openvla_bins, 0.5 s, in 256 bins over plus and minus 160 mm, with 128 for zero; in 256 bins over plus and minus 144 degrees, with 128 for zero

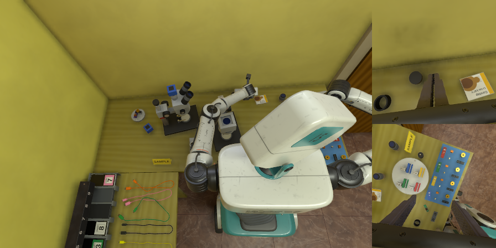R 594 -5 1013, 16 45 88, 15 87 -48, 95. L 366 -192 1395, 14 -7 99, 99 -6 -14, 4. Base. Camera 1240, -16 -45 -88

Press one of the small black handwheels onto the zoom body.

128 128 128 128 128 128 189 125 119 110 128 128 128 0 128 128 128
